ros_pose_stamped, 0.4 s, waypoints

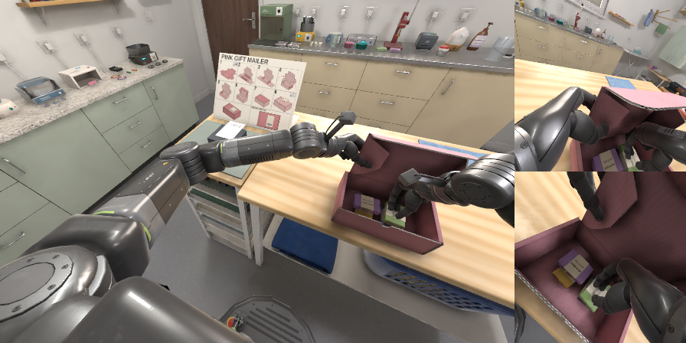R 483 -206 906, -18 -4 -98, 96 20 -19, 13, tips 15 33 124, 23 61 126, 6 61 126, -10 40 67, -21 40 60. L 560 -98 989, -3 -85 -53, -100 3 0, 15, tips 15 -32 123, 24 -61 125, 6 -61 124, -10 -42 57, -22 -41 51. Base. Head 24 44. Camera 96 34 1354, 61 29 -73, 41 -91 -3
right_pose: {position: {x: 0.4832, y: -0.2059, z: 0.9064}, orientation: {x: -0.627, y: -0.773, z: 0.073, w: 0.061}}
right_gripper: {position: 0.0128}
right_thumb: {thumb_x: 0.0149, thumb_y: 0.0331, thumb_z: 0.1245}
right_index: {index_x: 0.0235, index_y: 0.0606, index_z: 0.1261}
right_middle: {middle_x: 0.0063, middle_y: 0.0611, middle_z: 0.1256}
right_ring: {ring_x: -0.0095, ring_y: 0.0403, ring_z: 0.0666}
right_little: {little_x: -0.0210, little_y: 0.0395, little_z: 0.0598}
left_pose: {position: {x: 0.5596, y: -0.0979, z: 0.9887}, orientation: {x: 0.609, y: -0.628, z: 0.337, w: 0.349}}
left_gripper: {position: 0.0147}
left_thumb: {thumb_x: 0.0150, thumb_y: -0.0316, thumb_z: 0.1234}
left_index: {index_x: 0.0235, index_y: -0.0615, index_z: 0.1248}
left_middle: {middle_x: 0.0064, middle_y: -0.0612, middle_z: 0.1242}
left_ring: {ring_x: -0.0102, ring_y: -0.0425, ring_z: 0.0566}
left_little: {little_x: -0.0221, little_y: -0.0411, little_z: 0.0513}
base: {forward: 0.0000, left: 0.0000, turn_left: 0.000}
head: {pan: 0.420, tilt: 0.769}

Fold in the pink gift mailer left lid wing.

right_pose: {position: {x: 0.4808, y: -0.2063, z: 0.8956}, orientation: {x: -0.623, y: -0.775, z: 0.079, w: 0.067}}
right_gripper: {position: 0.0225}
right_thumb: {thumb_x: 0.0146, thumb_y: 0.0338, thumb_z: 0.1242}
right_index: {index_x: 0.0260, index_y: 0.0780, index_z: 0.1279}
right_middle: {middle_x: 0.0068, middle_y: 0.0617, middle_z: 0.1257}
right_ring: {ring_x: -0.0096, ring_y: 0.0403, ring_z: 0.0656}
right_little: {little_x: -0.0204, little_y: 0.0395, little_z: 0.0597}
left_pose: {position: {x: 0.5581, y: -0.0925, z: 0.9880}, orientation: {x: 0.609, y: -0.627, z: 0.337, w: 0.349}}
left_gripper: {position: 0.0419}
left_thumb: {thumb_x: 0.0147, thumb_y: -0.0135, thumb_z: 0.1246}
left_index: {index_x: 0.0235, index_y: -0.0738, index_z: 0.1257}
left_middle: {middle_x: 0.0064, middle_y: -0.0740, middle_z: 0.1254}
left_ring: {ring_x: -0.0102, ring_y: -0.0407, ring_z: 0.0622}
left_little: {little_x: -0.0211, little_y: -0.0391, little_z: 0.0573}
base: {forward: -0.0002, left: -0.0003, turn_left: 0.000}
